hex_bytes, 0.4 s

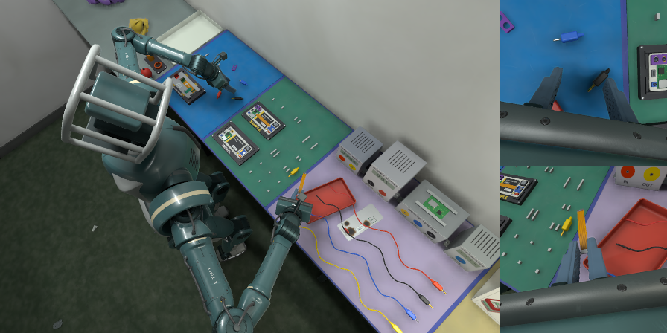R 47 1006 338, 24 60 77, 96 0 -29, 12. L -220 1041 867, 42 88 20, 42 0 -91, 58. Base. Camera 1110, -11 91 41, 99 12 0

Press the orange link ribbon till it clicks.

95D4099D5AF38305D3EB08F75DF89B9BA8A64EE7A1800800800
